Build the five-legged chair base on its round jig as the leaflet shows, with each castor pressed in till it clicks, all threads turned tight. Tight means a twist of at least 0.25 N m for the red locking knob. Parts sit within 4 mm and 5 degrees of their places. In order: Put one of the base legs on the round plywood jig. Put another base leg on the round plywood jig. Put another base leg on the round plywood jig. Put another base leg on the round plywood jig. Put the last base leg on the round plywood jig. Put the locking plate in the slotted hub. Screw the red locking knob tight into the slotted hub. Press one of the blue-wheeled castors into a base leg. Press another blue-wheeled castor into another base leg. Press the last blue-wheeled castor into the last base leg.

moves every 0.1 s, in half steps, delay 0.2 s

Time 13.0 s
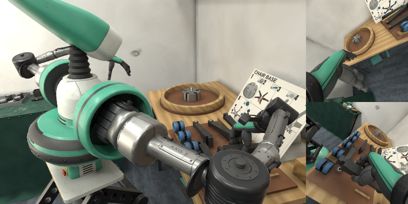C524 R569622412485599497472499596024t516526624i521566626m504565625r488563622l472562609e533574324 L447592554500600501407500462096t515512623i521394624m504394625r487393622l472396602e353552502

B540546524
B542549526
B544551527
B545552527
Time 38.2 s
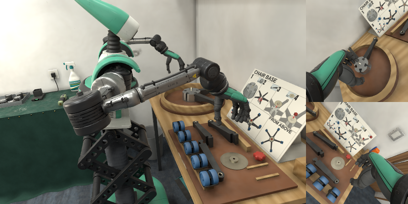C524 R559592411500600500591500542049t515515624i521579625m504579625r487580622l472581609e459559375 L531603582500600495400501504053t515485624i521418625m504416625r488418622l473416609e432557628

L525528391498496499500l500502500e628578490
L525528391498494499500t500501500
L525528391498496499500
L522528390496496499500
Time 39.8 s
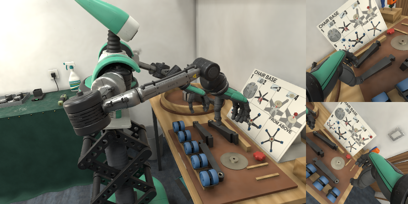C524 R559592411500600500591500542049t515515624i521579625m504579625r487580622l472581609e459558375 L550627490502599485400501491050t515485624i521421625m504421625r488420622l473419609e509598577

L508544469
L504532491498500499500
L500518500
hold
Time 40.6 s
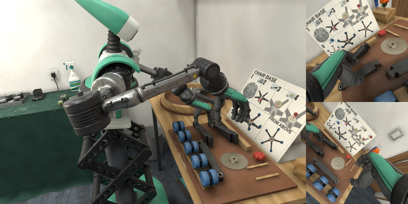C524 R559592411500600500591500542049t515515624i521579625m504579625r487580622l472581609e459559375 L553638476503599483401501489050t515485624i521421625m504421625r488420622l473419609e510602565

L496558495t500495500i500505500m500505500r500505500l500504500
L498550494t500496500i500505500m500505500r500505500l500504500e491512496
L501530496t500496500i500505500m500505500r500505500l500504500e497504497
L499512498t500496500i500505500m500505500r500505500l500504500
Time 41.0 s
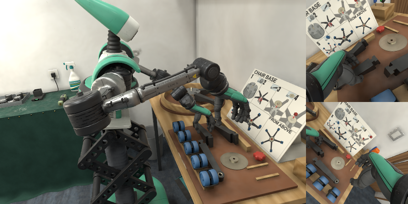C524 R559592411500600500591500542049t515515624i521579625m504579625r487580622l472581609e459559375 L552646475501598482401499490040t515481624i521426625m504426625r488425622l472423609e508605565

Lt500496500i500506500m500505500r500505500l500504500
Lt500496500i500505500m500505500r500505500l500505500
Lt500499500i500501500m500505500r500505500l500505500
Lt500501500m500505500r500505500l500505500
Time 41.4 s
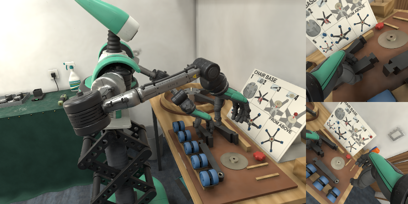C524 R559592410500600500591500542049t515515624i521579625m504579625r487580622l472581609e459559375 L552650474501598482401499490029t515476624i521432626m504432625r488432622l472428609e508606565

Lt501491498i500507498m500502499r500505500l500507500
Lt502480495i500511497m500503498
Lt502473492i499514496m500504497r500503499
Li499513496m500505498r500504498
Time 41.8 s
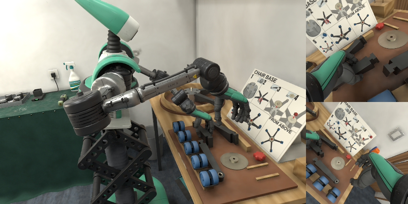C524 R559592410500600500591500542049t515515624i521579625m504579625r487580622l472581609e459559375 L552650474501598482401500490027t515477625i521434625m504436626r488438622l472435609e508606565

L500498500i499514496m500506498r500505498l500501500
Lr501504499
hold
hold
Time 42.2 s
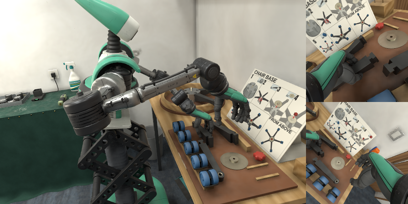C524 R559592410500600500591500542049t515515624i521579625m504579625r487580622l472581609e459559375 L552650474501598482401499490025t515475624i520434625m504436625r487438622l472438609e508606565

hold
L500496500
hold
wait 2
L500466500
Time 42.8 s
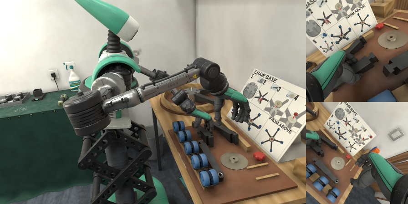C524 R559592410500600500591500542049t515515624i521579625m504579625r487580622l472581609e459559375 L553650474501598482401499490025t516474624i520434626m504436625r488438622l472439609e508606565

L499434502
L498408515
L499400534502502499500e518462526
L503412560504504499500e510462551
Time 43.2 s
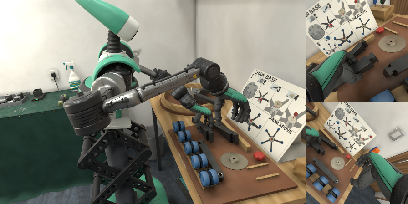C524 R559592410500600500591500542049t515515624i521579625m504579625r487580622l472581609e459559375 L552641475501598482401500490025t516474624i520434626m504436625r488438622l472439609e509604565

L503434584504506499500t500476493r500505498e496472574
L505462605504506501500e480484591
L505482613504508501500e467488601
L506494615504508501500e454488603
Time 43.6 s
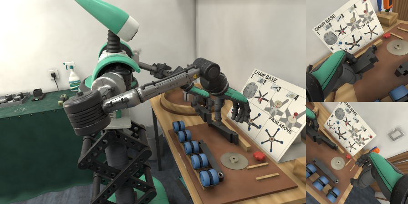C524 R559592410500600500591500542049t515515624i521579625m504579625r487580622l472581609e458558375 L553625489502599483400501493025t516474624i520434626m504436625r487438622l472439609e511598574

L504498615504508501500e447486598
L504498615506508498500e440482594
L503500613506508498500e434478588
L505498613504506501500e429474579
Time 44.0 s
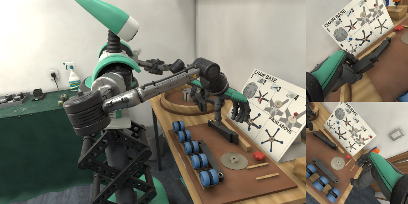C524 R559592411500600500591500542049t515515624i521579625m504579625r487580622l472581609e459559375 L555624513501599486400501499025t515474624i520434626m504436625r487438622l472439609e502595596

L505498613504506501500e425472571
L506498615504508501500e423468566
L503498613504508501500e423464557
L505498613504506501500t499476492
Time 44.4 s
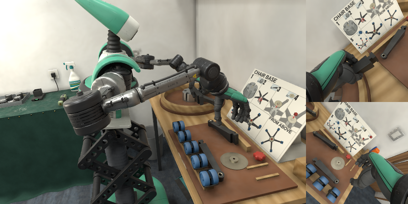C524 R559592411500600500591500542049t515515624i521579625m504579625r487580622l472581609e458558375 L556624537501599489400502504025t515474624i520434626m504436625r487438622l472439609e487590613

L505496613504506499500
L506498615504506499500
L503498613504508501500
L503498613504508501500
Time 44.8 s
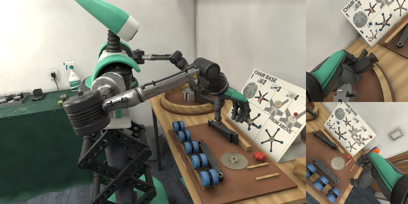C524 R559592411500600500591500542049t515515624i521579625m504579625r487580622l472581609e458558375 L557624561501600492400502509025t515474624i520434626m504436625r487438622l472439609e471583624

L505496613506506498500
L505496613506506498500
L505498613504508501500
L505498613504508501500
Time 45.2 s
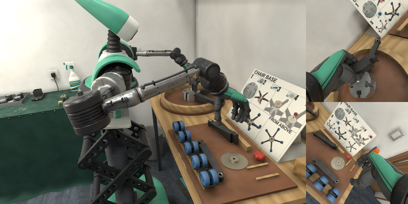C524 R559592411500600500591500542049t515515624i521579625m504579625r487580622l472581609e458558375 L559624585501600495401502515025t515474624i520434626m504436625r487438622l472439609e459576628

L503498613504506499500
L504504609504506499500
L503510599504506501500
L503522568504506501500
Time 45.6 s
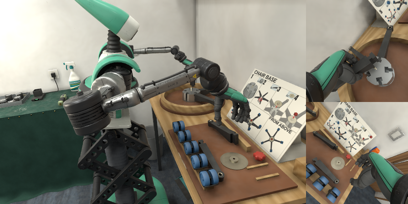C524 R559592411500600500591500542049t515515624i521579625m504579625r487580622l472581609e458558375 L560624609501600498402501520025t515474624i520434626m504436625r487438622l472439609e453573629

L503530539
L500524515
L499512504
L498504501
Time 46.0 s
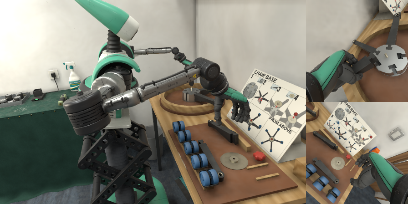C524 R559592411500600500591500542049t515515624i521579625m504579625r487580622l472581609e458558375 L561629621500600499403500523025t515474624i520434626m504436625r487438622l472439609e454574629

hold
hold
hold
L498506499501502502500
L498516499501502504500
